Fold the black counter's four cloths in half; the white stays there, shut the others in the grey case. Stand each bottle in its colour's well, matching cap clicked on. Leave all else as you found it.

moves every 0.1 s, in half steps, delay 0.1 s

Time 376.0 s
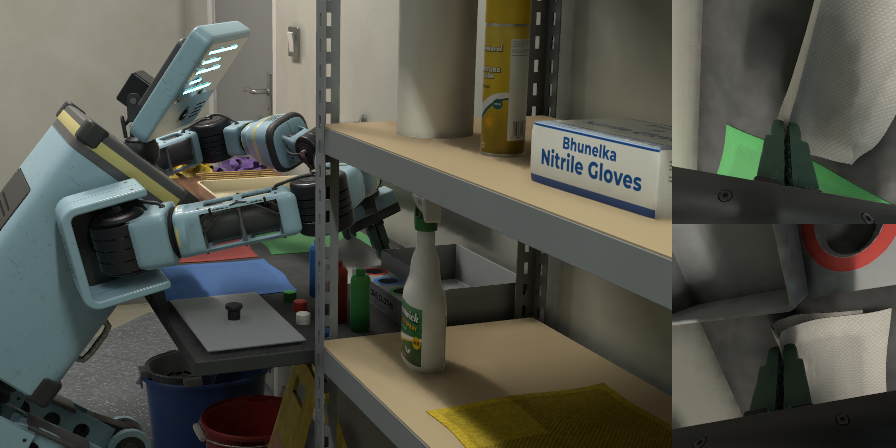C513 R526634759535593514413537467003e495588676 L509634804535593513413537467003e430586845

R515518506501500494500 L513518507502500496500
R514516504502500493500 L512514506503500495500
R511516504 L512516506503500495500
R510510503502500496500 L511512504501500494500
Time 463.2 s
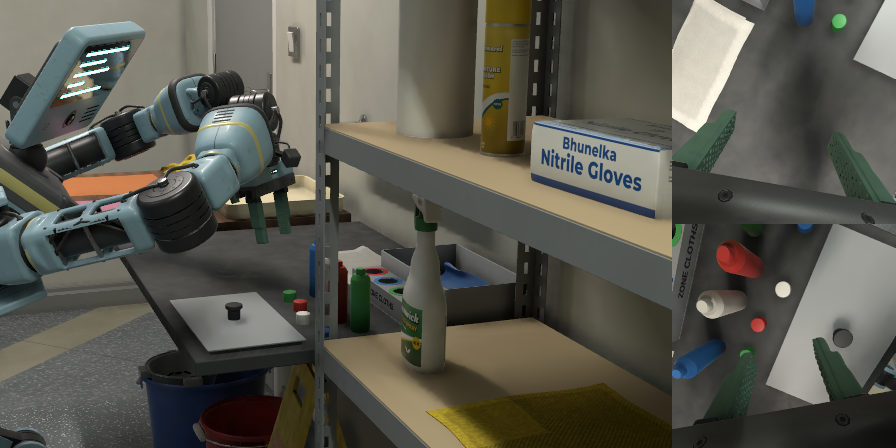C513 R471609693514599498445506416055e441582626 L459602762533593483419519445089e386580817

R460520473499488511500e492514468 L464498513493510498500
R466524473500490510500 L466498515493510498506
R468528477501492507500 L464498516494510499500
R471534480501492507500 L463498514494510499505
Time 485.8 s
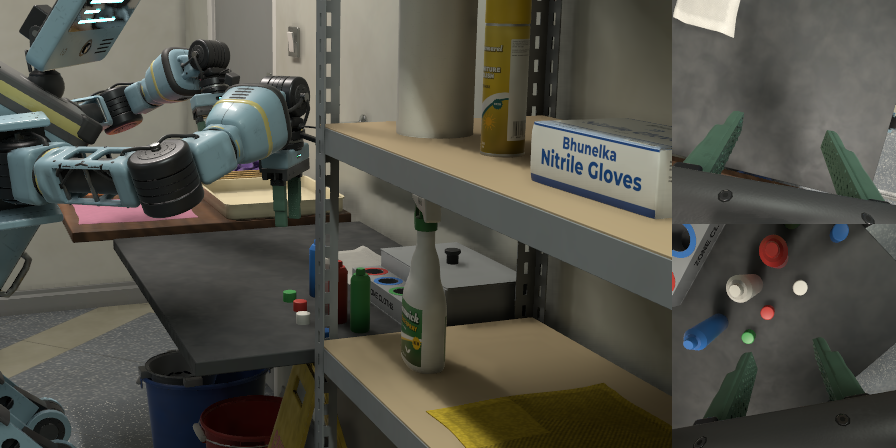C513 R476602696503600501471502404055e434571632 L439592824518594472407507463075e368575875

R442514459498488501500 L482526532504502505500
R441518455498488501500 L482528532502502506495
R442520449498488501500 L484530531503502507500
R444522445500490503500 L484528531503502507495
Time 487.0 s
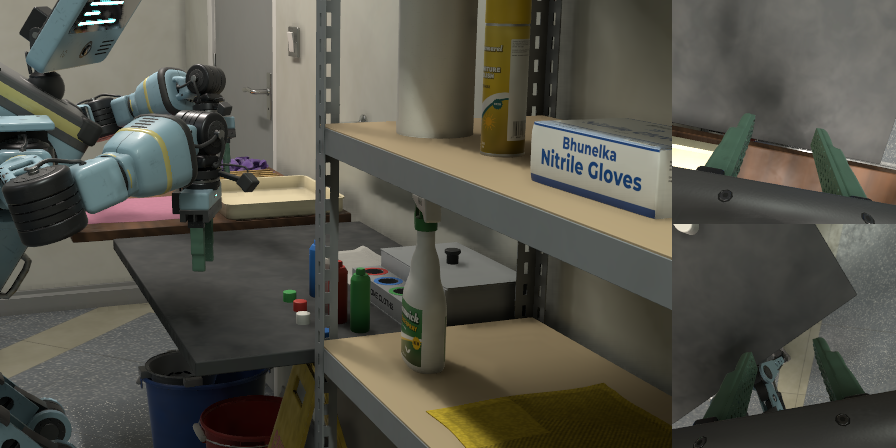C513 R445613667500600500492500400055e400575607 L430607841508597477406500465055e357580880

hold
hold
hold
B501497499
B502494499
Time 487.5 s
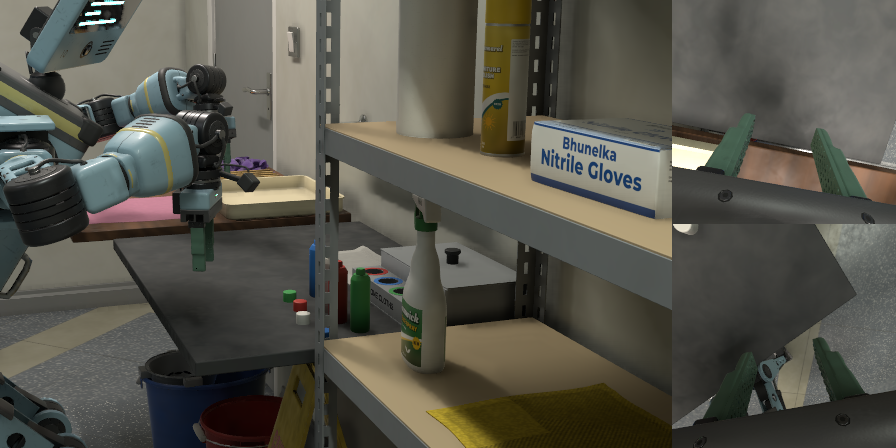C513 R445613667500600500492500400055e400575607 L430607841508597477406500465055e358580880

B502490498
B502487497
B503484496
B503481496
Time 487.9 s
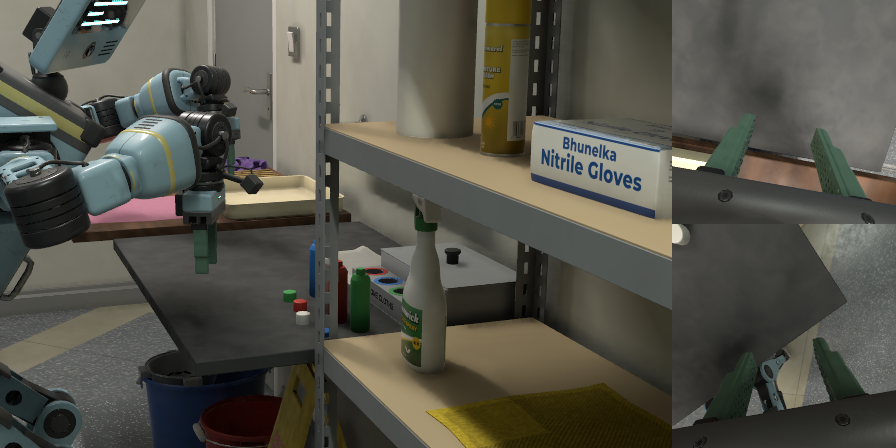C513 R448613661500600500491500400055e402575602 L434606835508597477406500466055e362580875

B504479495
B504476494
B505473494
B505471494
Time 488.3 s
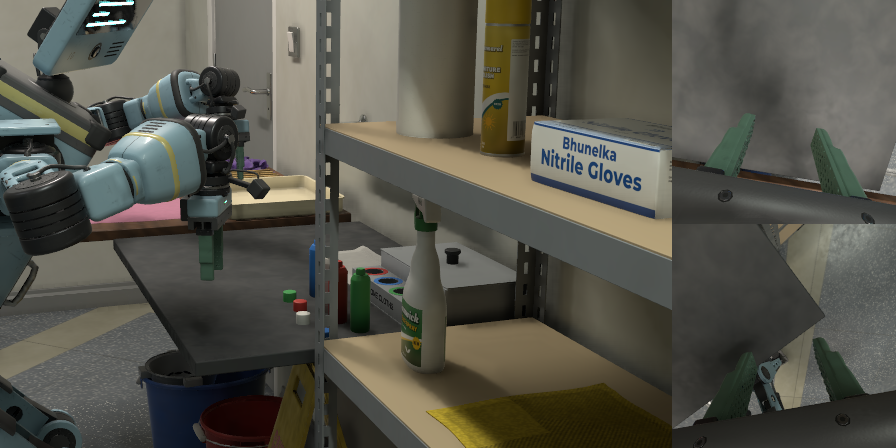C513 R452613650500600500489500401055e405575592 L440607825508597477405500468055e369580866

B505469493
B506467492
B506465492
B506463492
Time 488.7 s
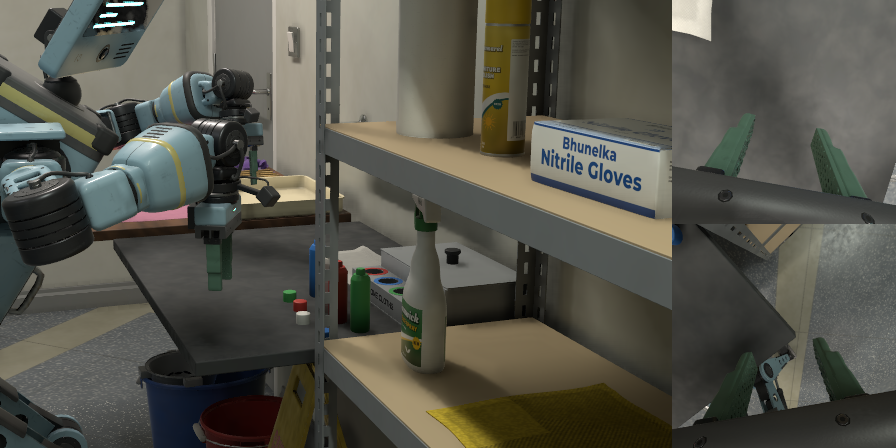C513 R457613635500600500487500401055e409575578 L450607810507597477405500470055e379580852

B507462492
B507462491
B507461491
B507461491
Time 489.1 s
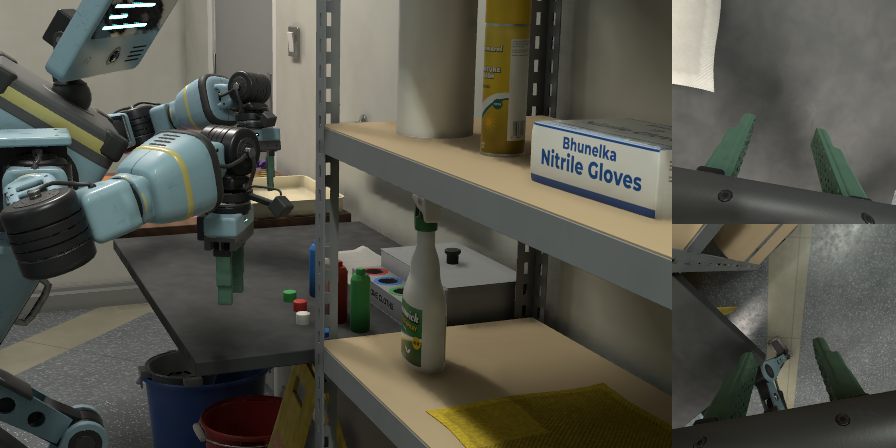C513 R463613617500600500485500401055e413575561 L460607792507597476404500472055e391580836

B507460491
B506460491
B506461491
B507461491
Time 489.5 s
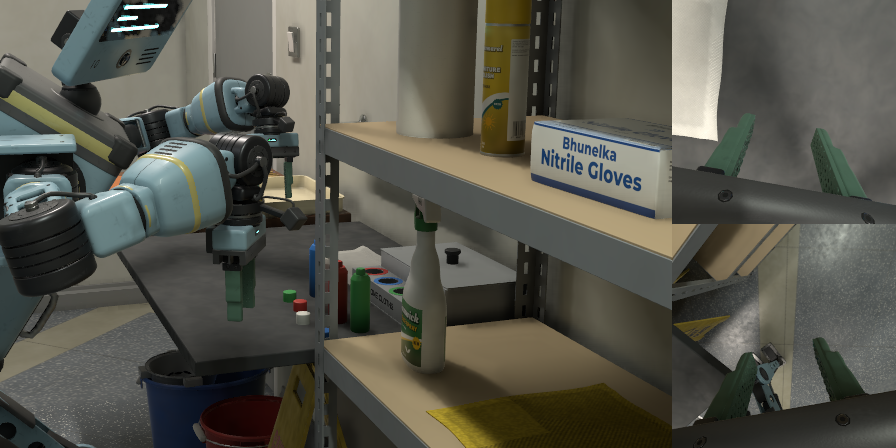C513 R468613598500600500482500402055e417575544 L470606773506597476403500475055e402580819

B507462491
B507463492
B506465492
B506466492
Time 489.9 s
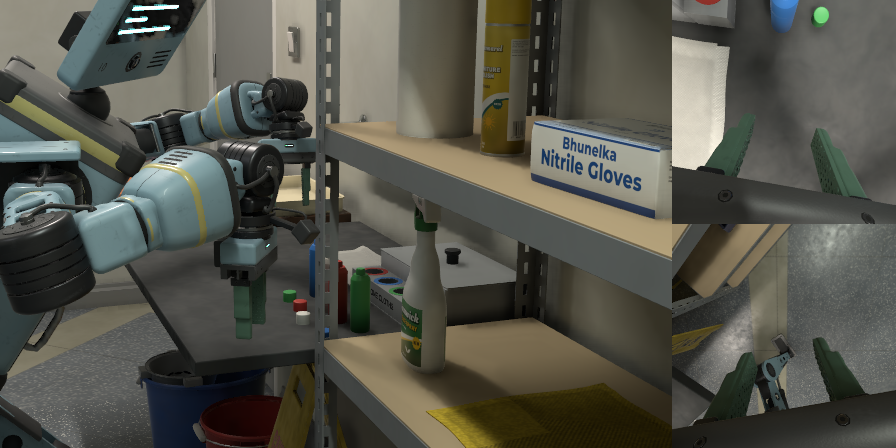C513 R473613581500600500479500402055e420575528 L479607755505597476403500477055e412580804

B505468493
B505471494
B505473494
B505475494
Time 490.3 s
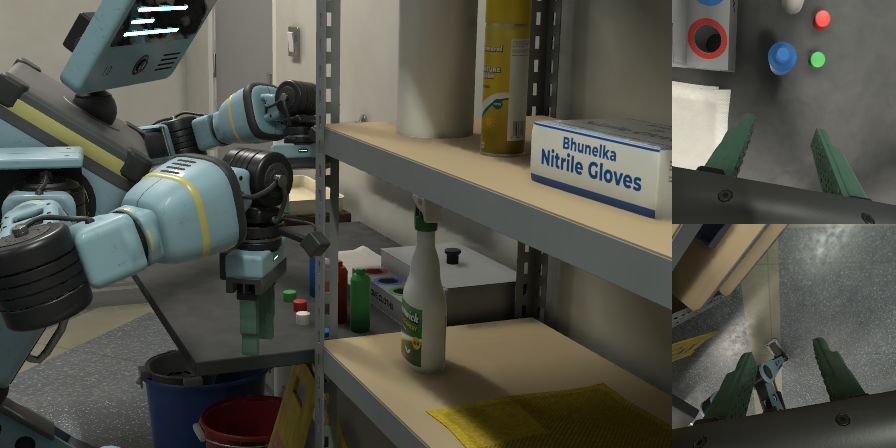C513 R476613567500600500478500403055e422575515 L486606741505597476402500479055e420580790

B504478495
B503480495
B503483496
B502487497
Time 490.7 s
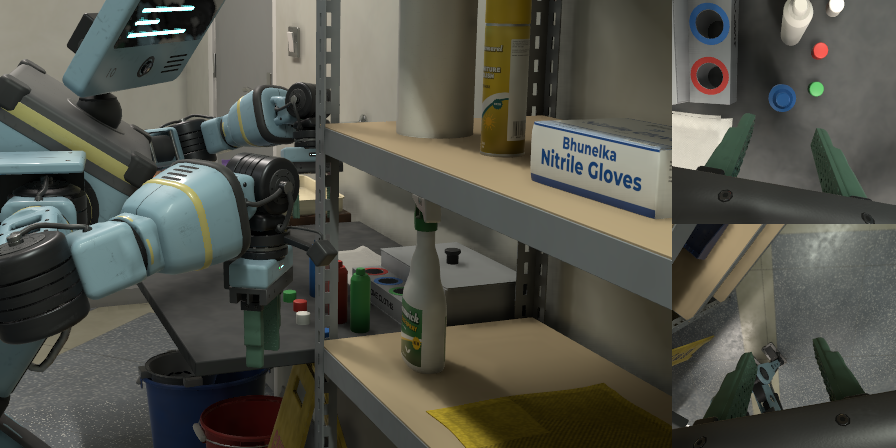C513 R478613557500600500476500403055e424575506 L491606731505597476402500481055e426580781

B502490498
B501493498
B501496499
R500500500
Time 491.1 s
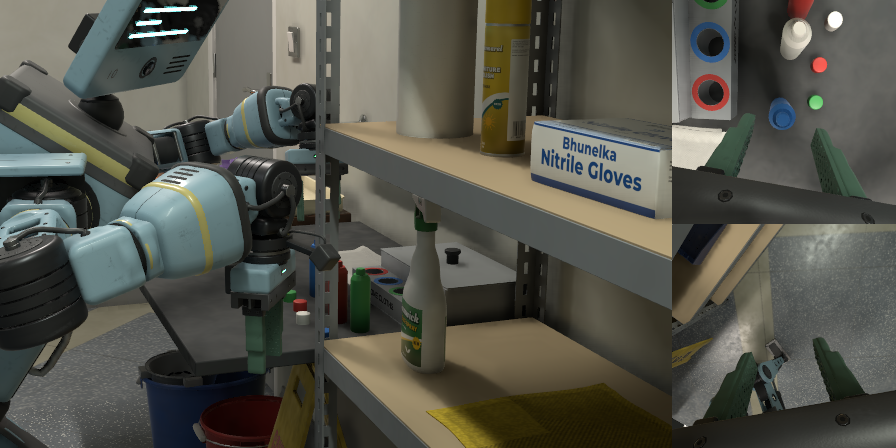C513 R479613553500600500476500403055e424575502 L492606727504597476402500481055e427580778

hold
hold
hold
hold
L500514497
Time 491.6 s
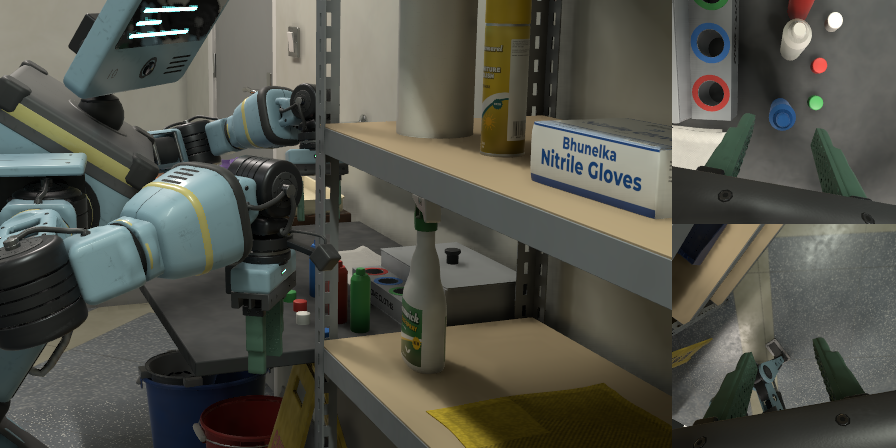C513 R479613553500600500476500403055e424575502 L492606727504597476402500481055e427580778

L500528497
L501534494
L501532494500500500497
L500530497
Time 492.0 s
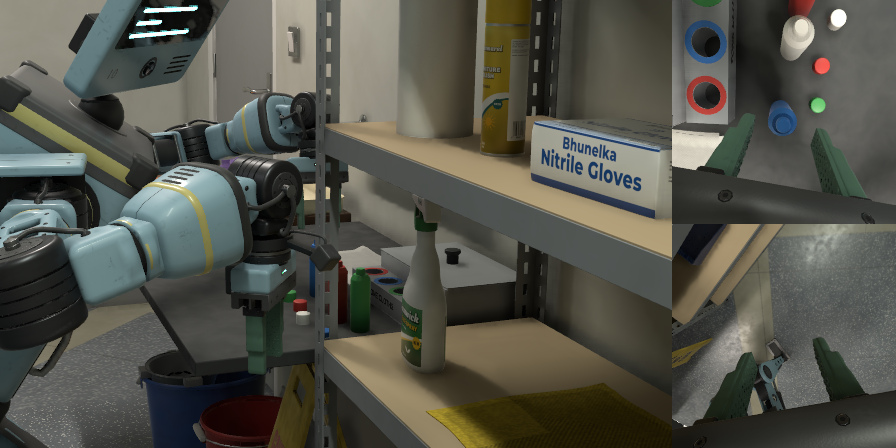C513 R479613553500600500476500403055e424575502 L492612726504597476402500481055e427583778

L500528500
L500528500
L499526498
L499526498
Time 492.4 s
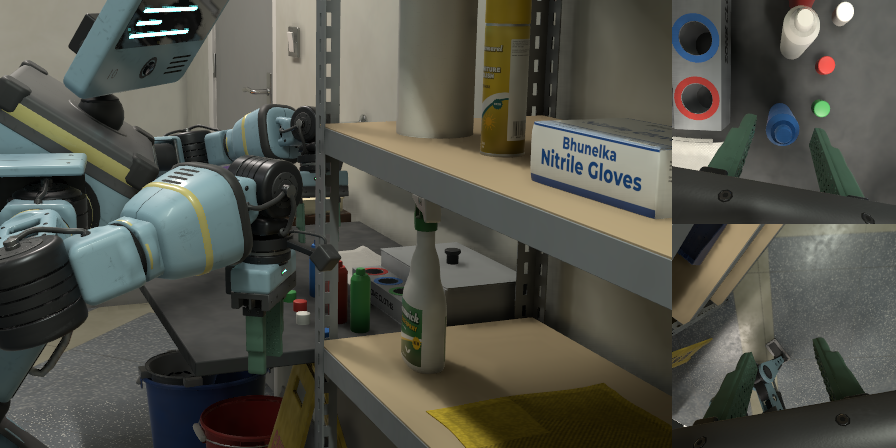C513 R479613553500600500476500403055e424575502 L492618726504597476402500481052e426585779

L500526500
L501520502
L500512500
L500506500
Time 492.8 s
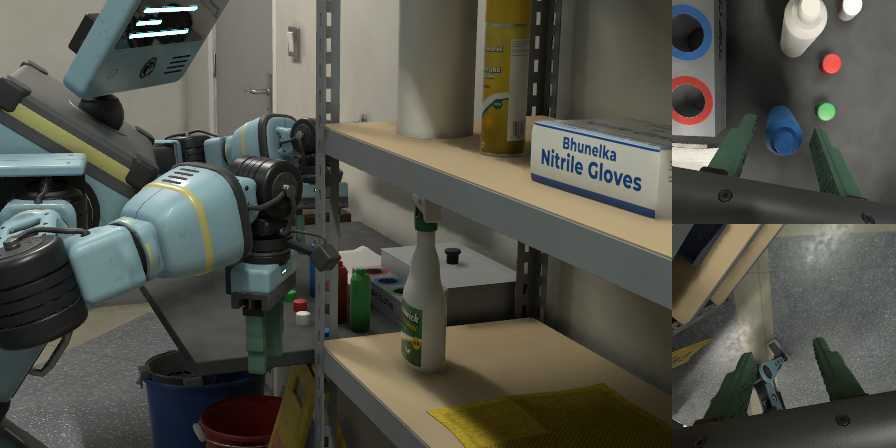C513 R479613553500600500476500403055e424575502 L492623726504597476402500481052e425587779

hold
hold
L500500500500500500496
hold
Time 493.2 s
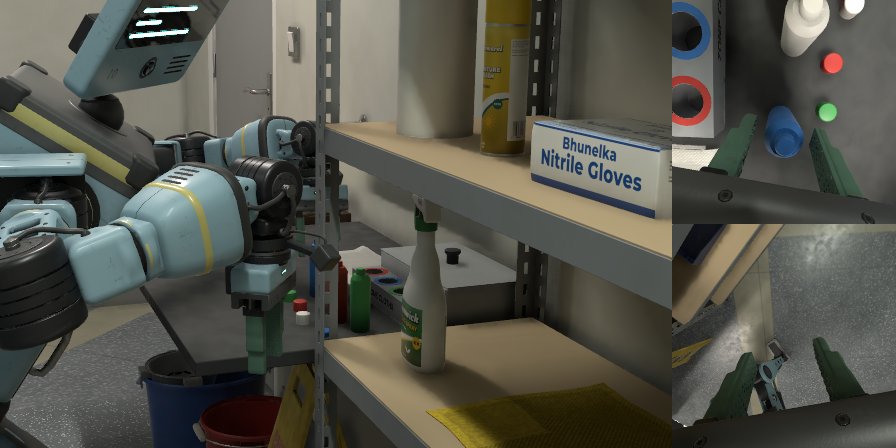C513 R479613553500600500476500403055e424575502 L492623726504597476402500481051e425587779

L500500500500500500496
hold
L500500500500500500496
hold
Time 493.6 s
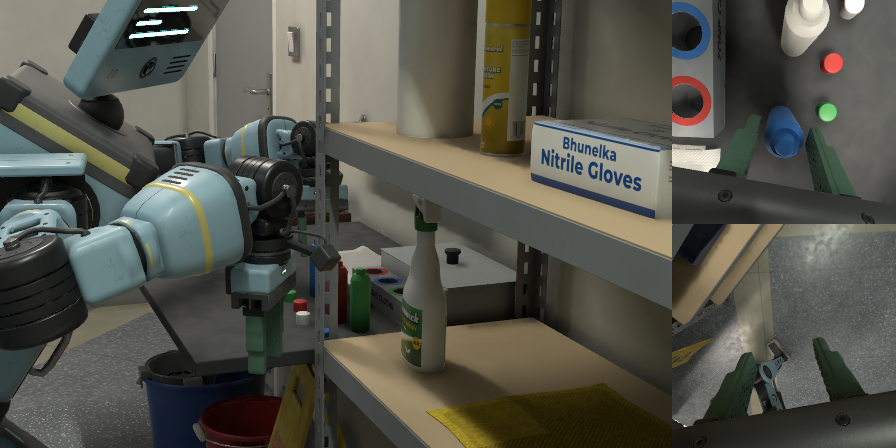C513 R479613553500600500476500403055e424575502 L492623726504597476402500481040e425587779

L500500500500500500496
hold
L500500500500500500496
hold
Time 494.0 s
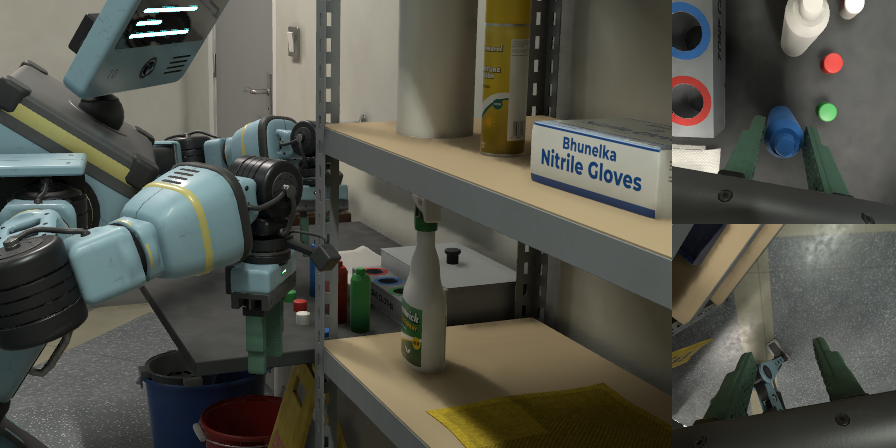C513 R479613553500600500476500403055e424575502 L492623726504597476402500481033e425587779

L500500500500500500496
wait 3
L500488500500502500506
L500476500
L502472499
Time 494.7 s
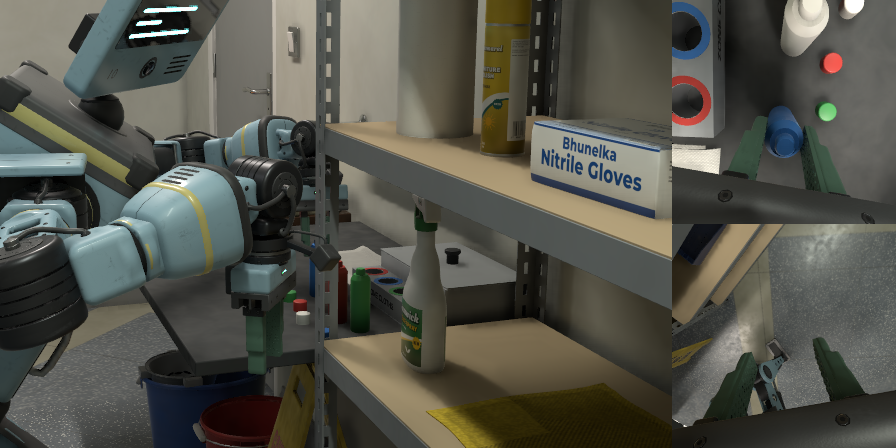C513 R479613553500600500476500403055e424575502 L492622726504597476402500482032e426586779

L499474498
L500474500
L503474500
L512476496
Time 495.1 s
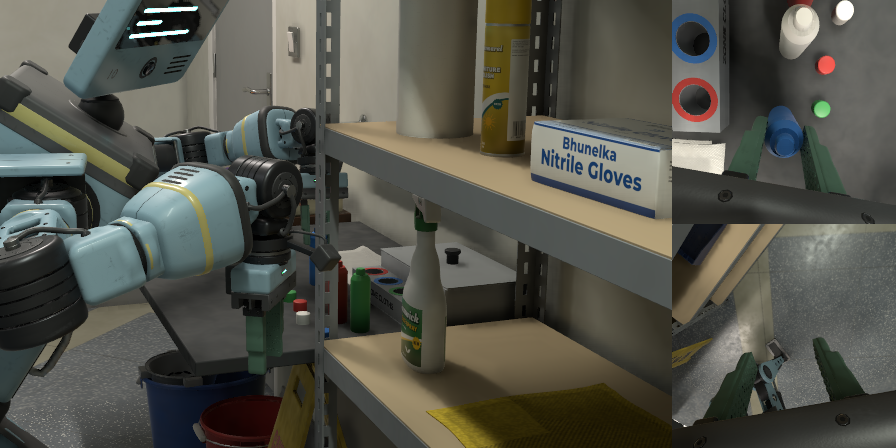C513 R479613553500600500476500403055e424575502 L492616726504597476402500482032e427584778

L525476490
L543476483
L558480479
L561484477
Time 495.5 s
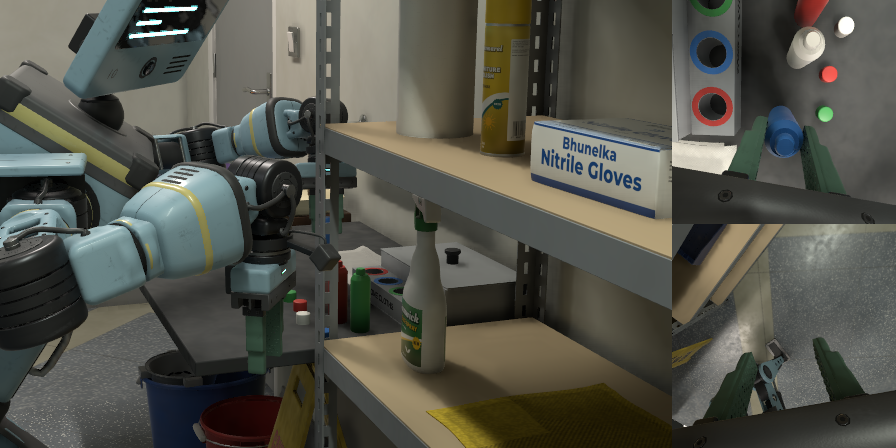C513 R479613553500600500476500403055e424575502 L499611724504597476402500482032e435582773

L559488478
L552492482
L545498482
L542502485
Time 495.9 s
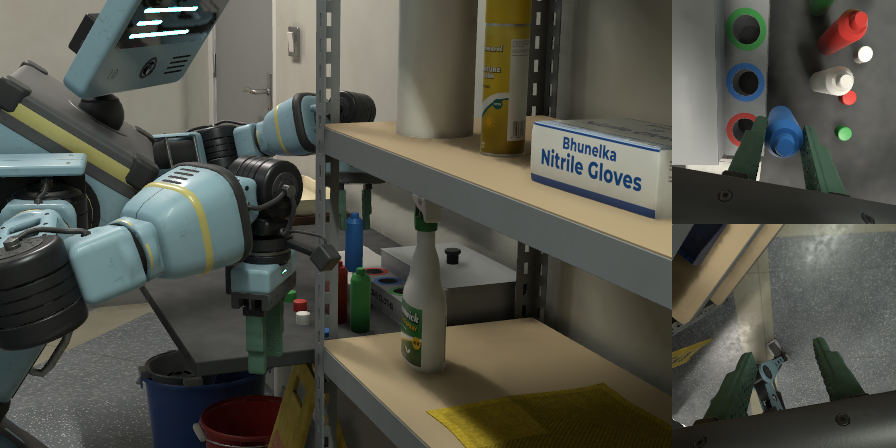C513 R479613553500600500476500403055e424575502 L511609719504597476402500482032e444580764

L540502486
L539502484
L536504484
L534506485
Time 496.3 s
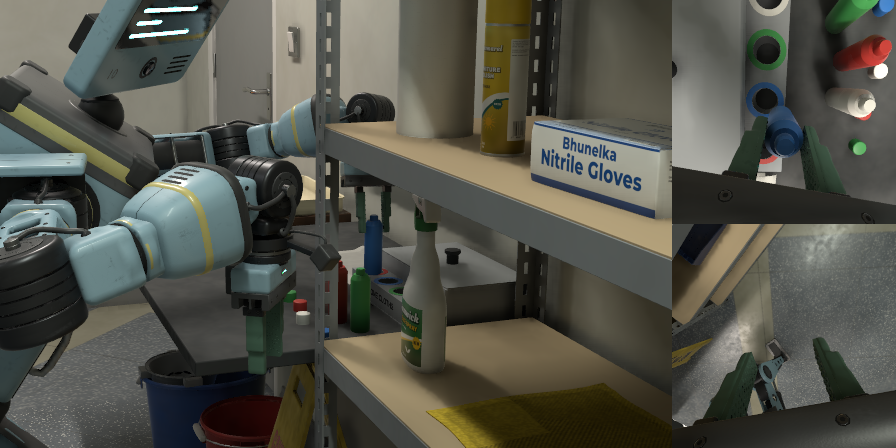C513 R479613553500600500476500403055e424575502 L520610716504597476402500482032e450579757

L531508488
L519504492
hold
L500500500
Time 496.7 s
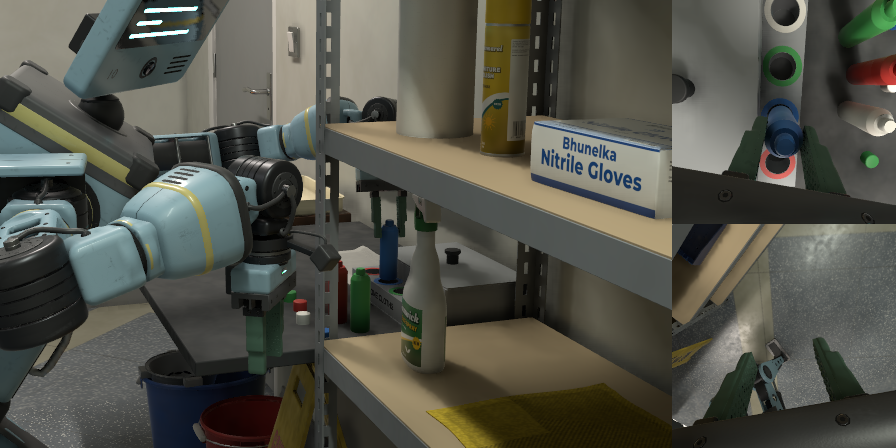C513 R479613553500600500476500403055e424575502 L525611714504597476402500482032e453578753

L500500500
hold
L498502501500498500500
L497504502
L498506504
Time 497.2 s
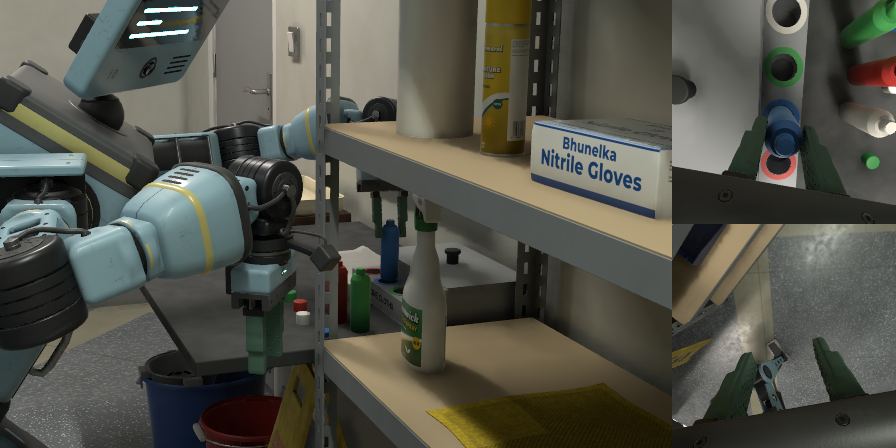C513 R479613553500600500476500403055e424575502 L525611714505597476402500481032e452579754

L498508501
L500510500
L500510500
L500510500
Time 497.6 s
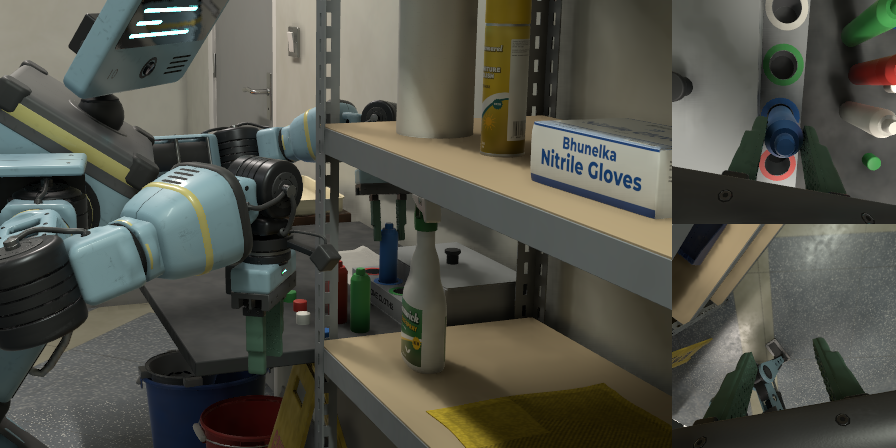C513 R479613553500600500476500403055e424575502 L525613714505597476402500481032e452580754

L500512500
L500514500
L500516500
L500518500
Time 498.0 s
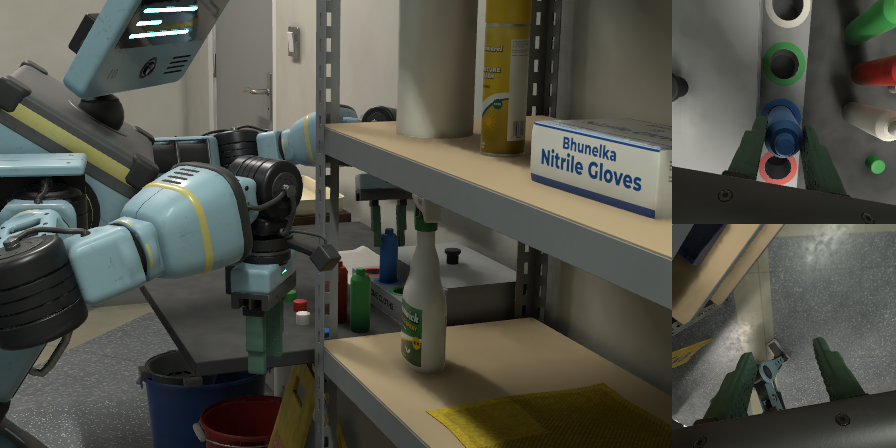C513 R479613553500600500476500403055e424575502 L525616714505597476402500481032e452581754

L500520500
L500520500
L500518500
L500514500
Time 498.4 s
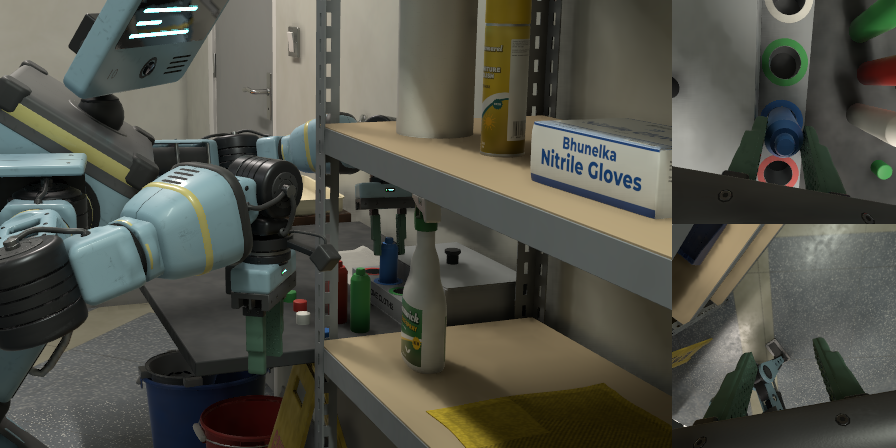C513 R479613553500600500476500403055e424575502 L525620714505597476402500481032e452583754

L500512500
L500510500
L500508500
hold
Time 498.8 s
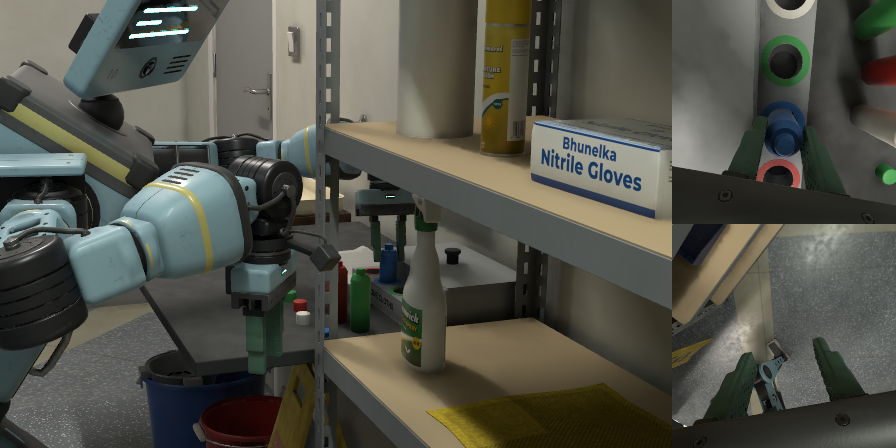C513 R479613553500600500476500403055e424575502 L525622714505597476402500481032e451584755

hold
L500506500500500500514
hold
hold
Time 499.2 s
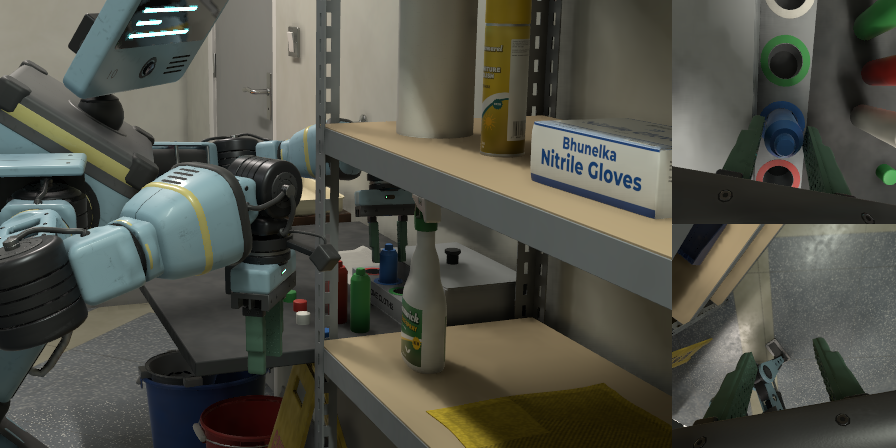C513 R479613553500600500476500403055e424575502 L525623714505597476402501481046e451585755

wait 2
L500498500
L500490500
L500478500500500503503
L500466500
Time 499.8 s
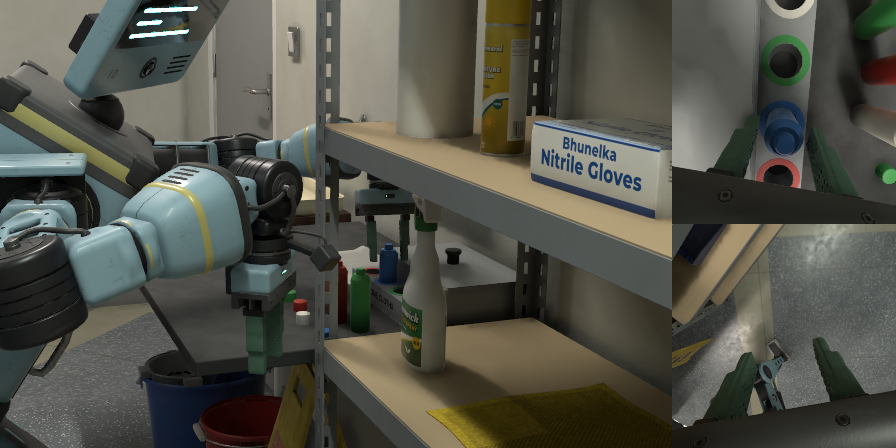C513 R479613553500600500476500403055e424575502 L525621714504597476402500481049e452583754

L500456500500500500500
L502452499
L500468500
hold
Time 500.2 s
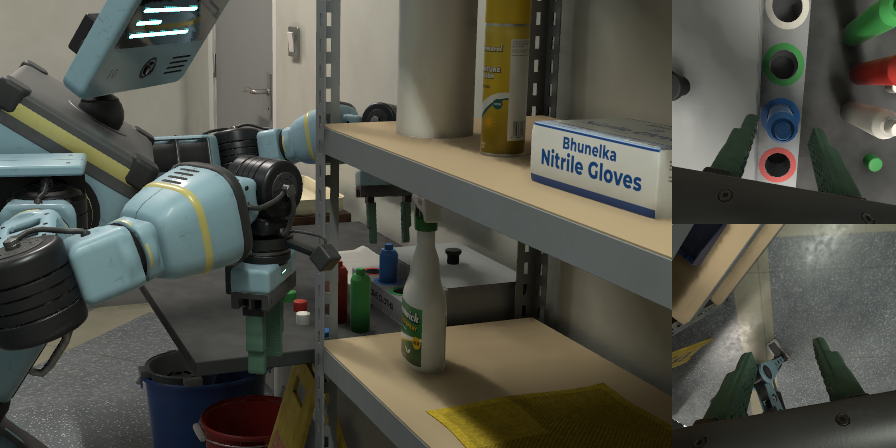C513 R479613553500600500476500403055e424575502 L525612714505597476402500481049e452579754

hold
hold
hold
L468500485
L433500471
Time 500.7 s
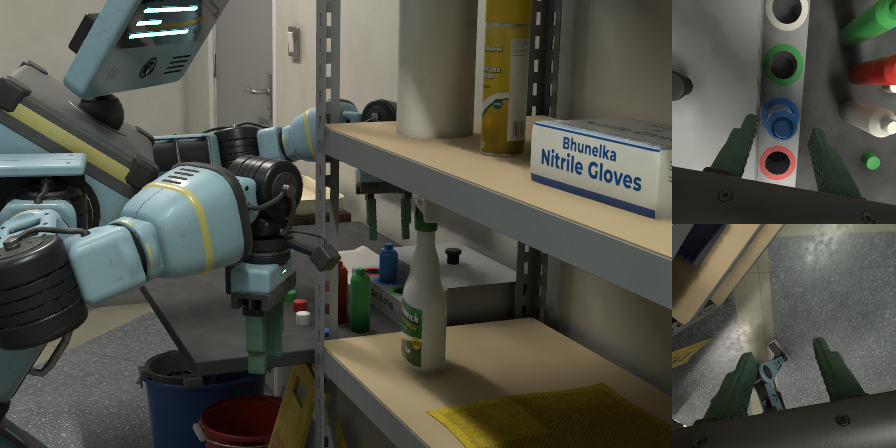C513 R479613553500600500476500403055e424575502 L522612713504597476402500481049e451580755

L424500469e465506546
L428498471500500500503e470504537
L438500473
L444500475
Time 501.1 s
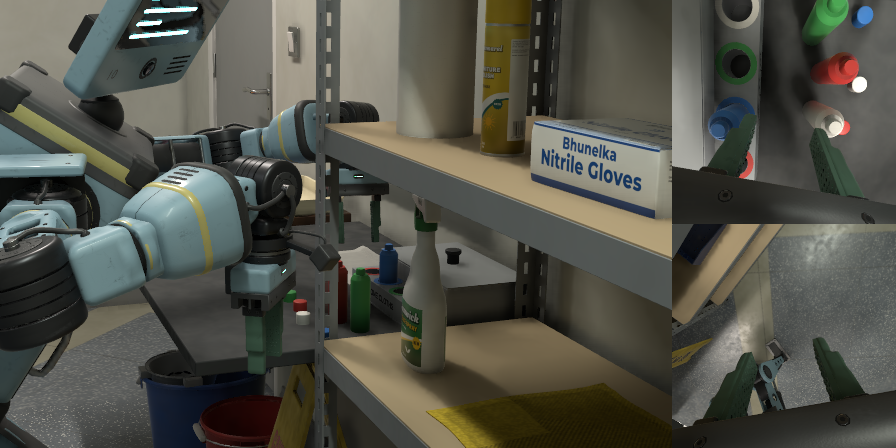C513 R479613553500600500476500403055e424575502 L507612706505597477402500481052e445582763

L454502481
L462502484
L476502489
L485504494
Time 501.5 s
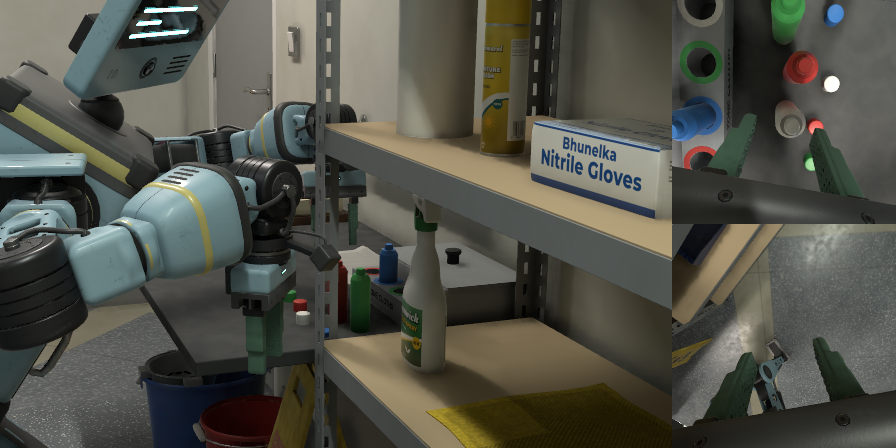C513 R479613553500600500476500403055e424575502 L499613703504597476402500481052e442583766

L493512498
L497520500
L500528500
L500532500
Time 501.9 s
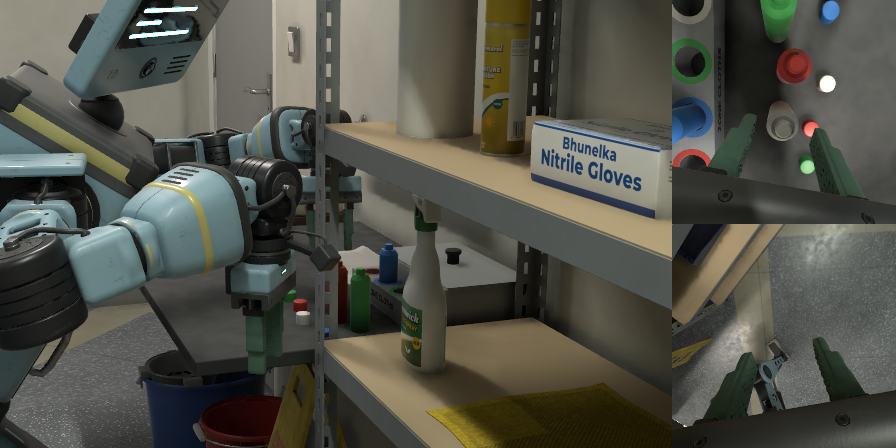C513 R479613553500600500476500403055e424575502 L498616703504597476402499481052e441585767

L500532500
L500530500
L500526500
L500520500
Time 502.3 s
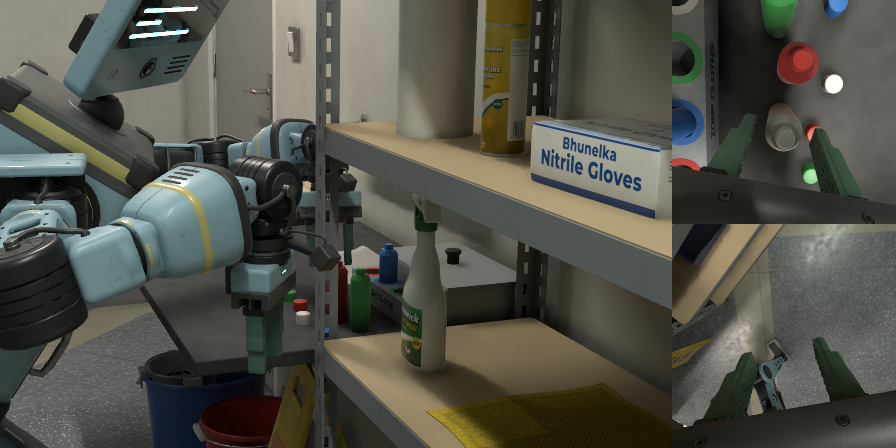C513 R479613553500600500476500403055e424575502 L498623703504597476402499481052e440588767

hold
hold
L500500500500502500496
hold
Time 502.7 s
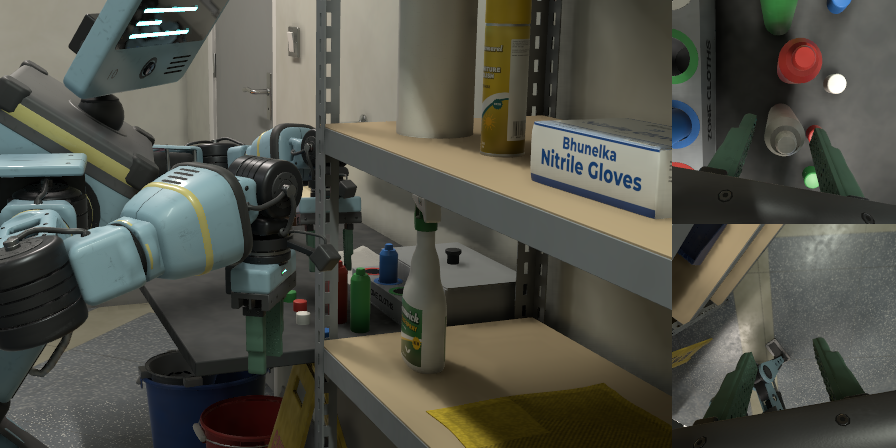C513 R479613553500600500476500403055e424575502 L498624703504597476402499481052e440589767

hold
L500500500500500500496
hold
L500498500500500500496
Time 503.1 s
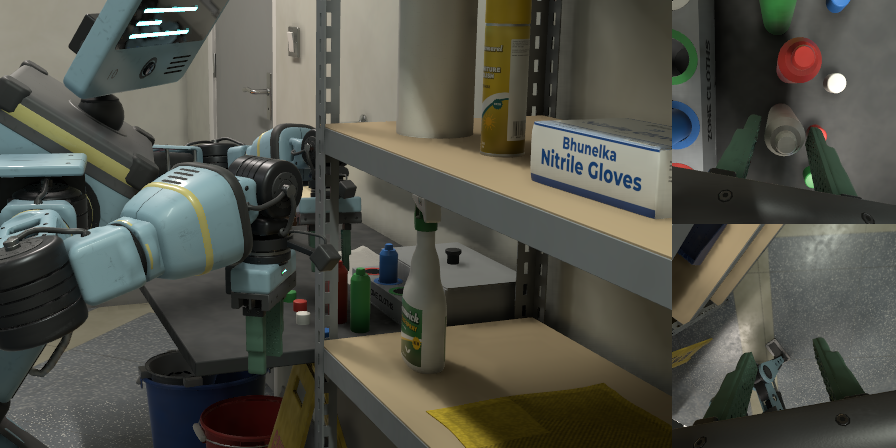C513 R479613553500600500476500403055e424575502 L498624703504597476402499482044e440589767

hold
L502500499500500500496
hold
L500500500500500500496
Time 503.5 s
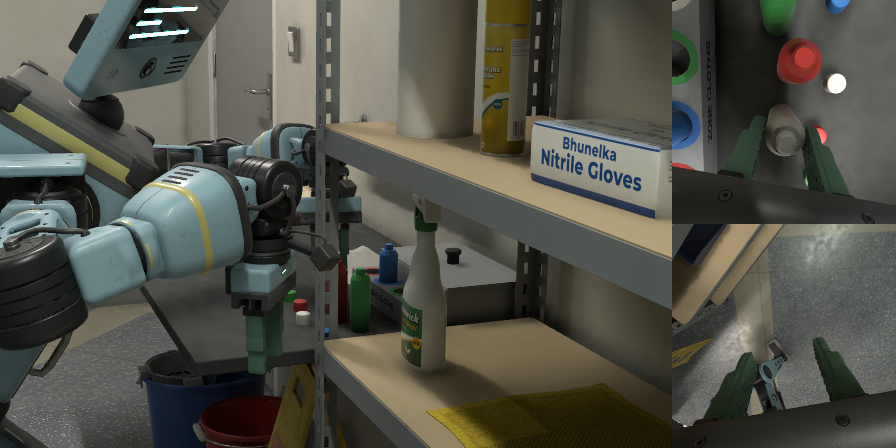C513 R479613553500600500476500403055e424575502 L498624703504597476402499482036e440589767

hold
L500500500500500500496
hold
hold
L500500500500500500506
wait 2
L500488500
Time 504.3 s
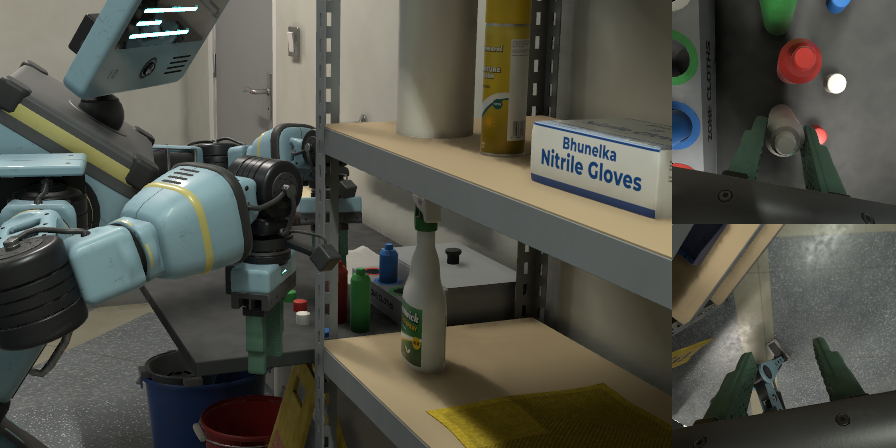C513 R479613553500600500476500403055e424575502 L498624703504597476402499482032e440589767

L500478500
L500472500
L500474500
L500474500
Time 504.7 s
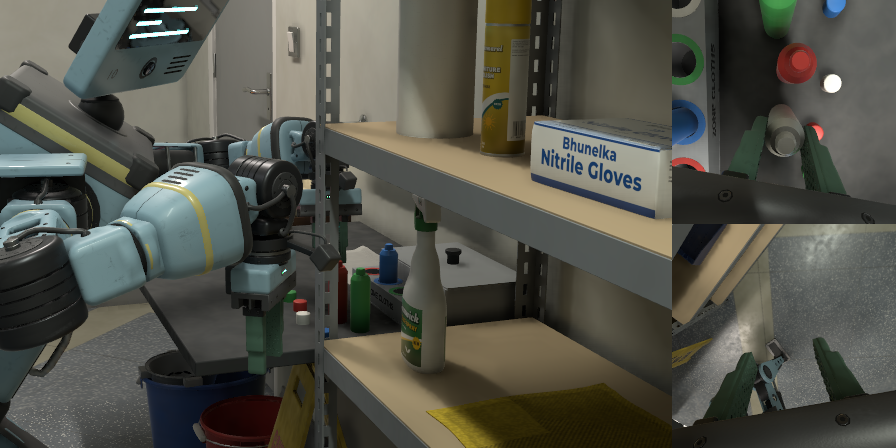C513 R479613553500600500476500403055e424575502 L498619703504597476402499482032e441586767

L502476499
L515476496
L531476493
L551476487
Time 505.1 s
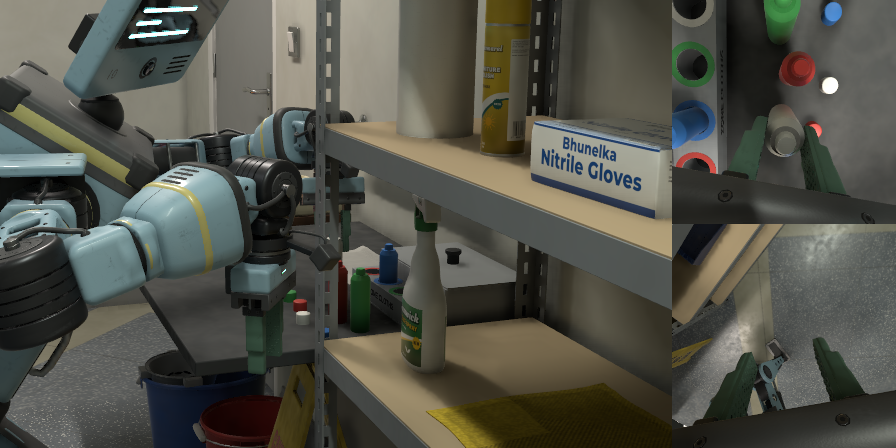C513 R479613553500600500476500403055e424575502 L501614702504597476402499482032e444584764

L567478482
L572482478
L570488475
L562494471
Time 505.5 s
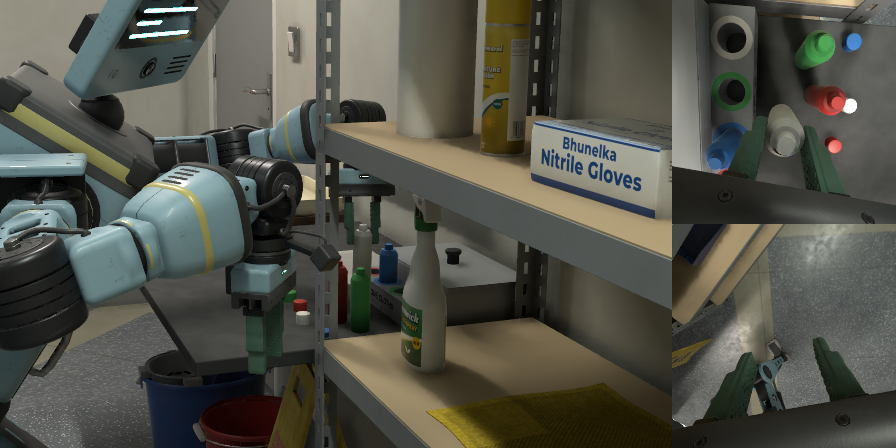C513 R479613553500600500476500403055e424575502 L516610697503597476402499482032e453580753

L553498470
L549502468
L549502466
L547504463
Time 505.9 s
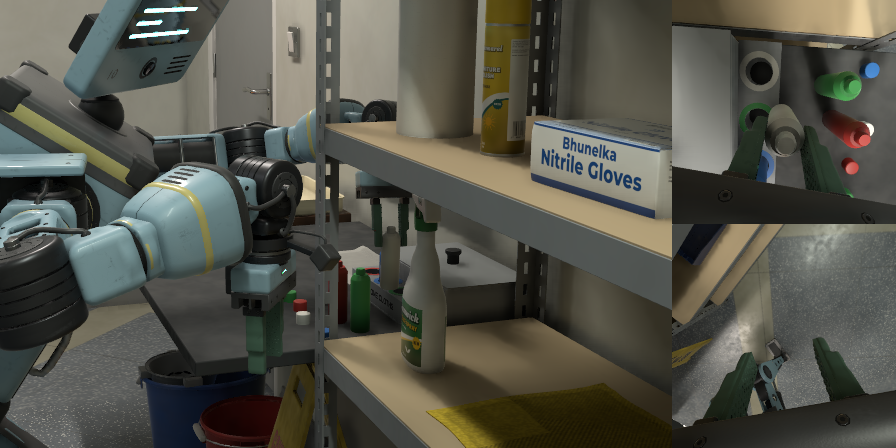C513 R479613553500600500476500403055e424575502 L527610691504597476402499482032e460577740

L546506461500500500500
L543508458
L539508459
L523506474
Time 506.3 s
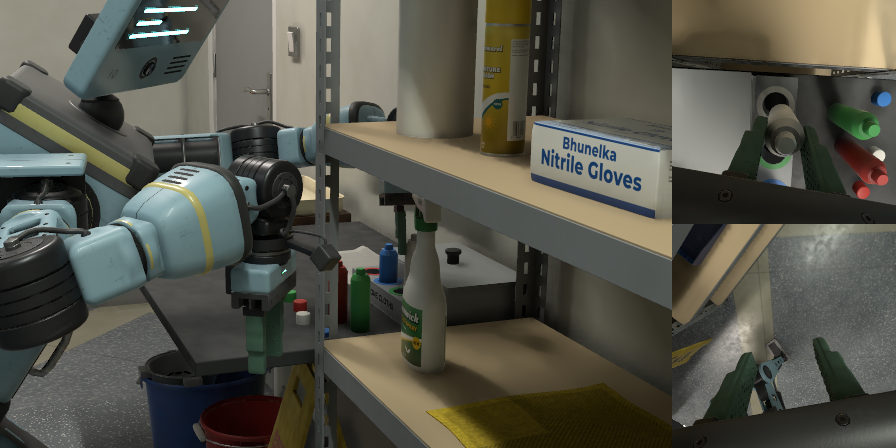C513 R479613553500600500476500403055e424575502 L536612682503597476402499482032e465574725

L508500491
L501498502
hold
hold
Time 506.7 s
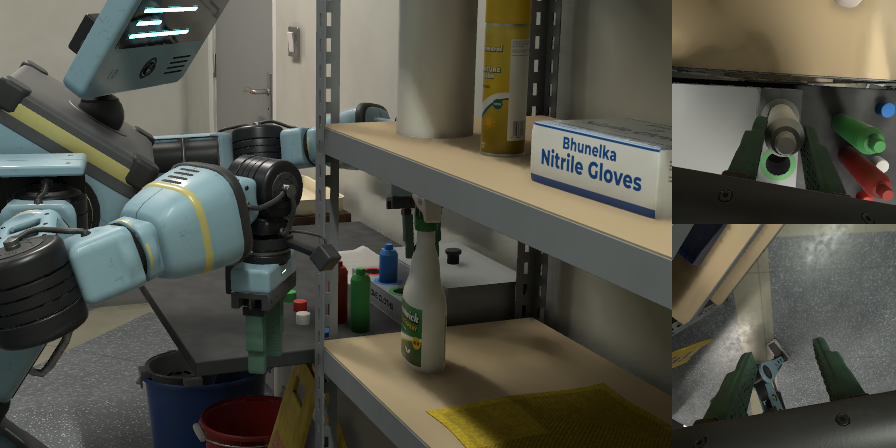C513 R479613553500600500476500403055e424575502 L537612681504597476402500482032e465574723

L500500503
L499500506
L498500504499498498500
L500502503
L500502503
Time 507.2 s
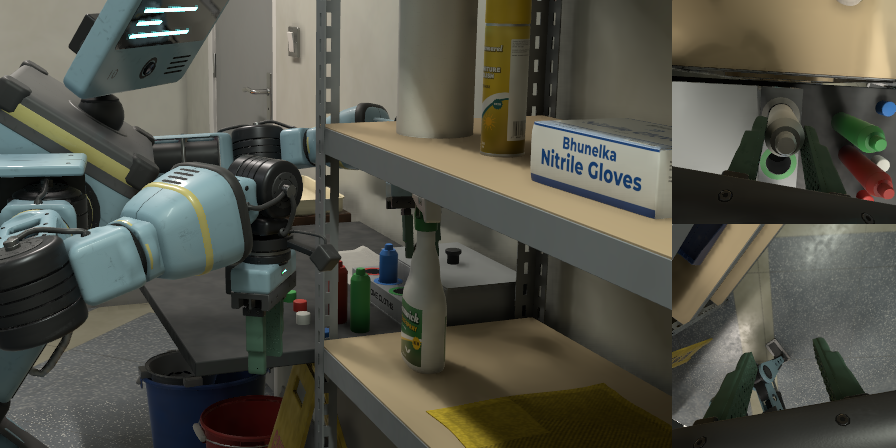C513 R479613553500600500476500403055e424575502 L537612681505597476402500481032e465574724

L500504500
L499508498
L500510500
L500512500
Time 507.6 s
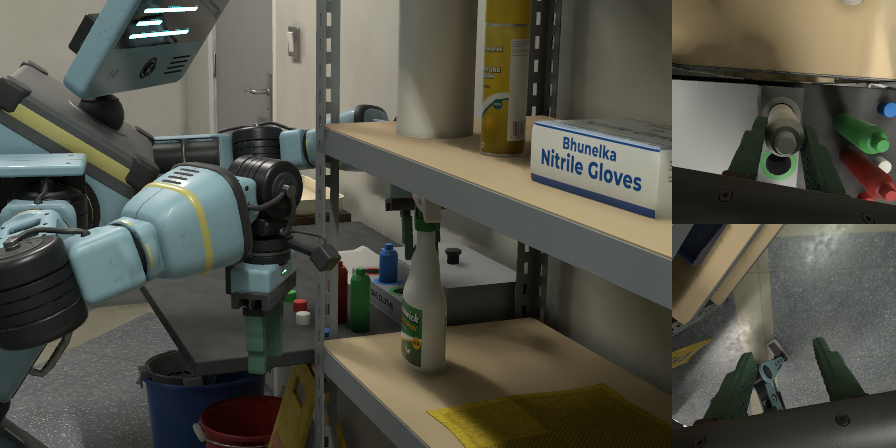C513 R479613553500600500476500403055e424575502 L537613681505597476402500481032e465575725

L500514500
L500516500
L500516500
L500518500
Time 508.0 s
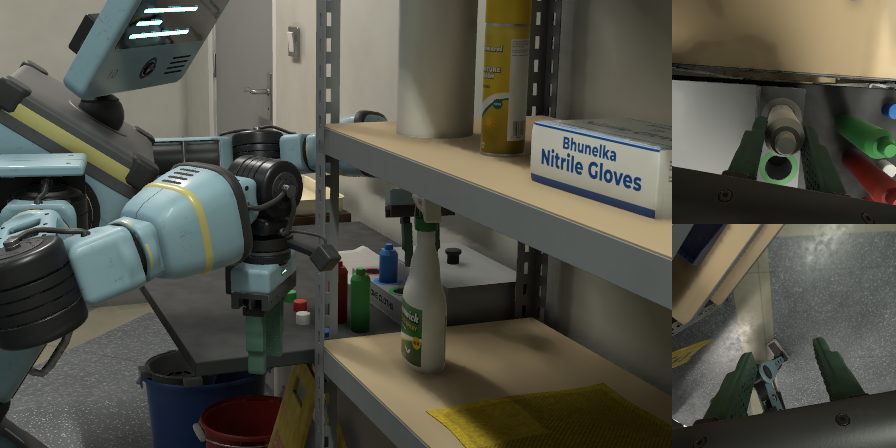C513 R479613553500600500476500403055e424575502 L537617682505597476402500481032e464577725

L500518500
L500518500
L500518500
L500514500
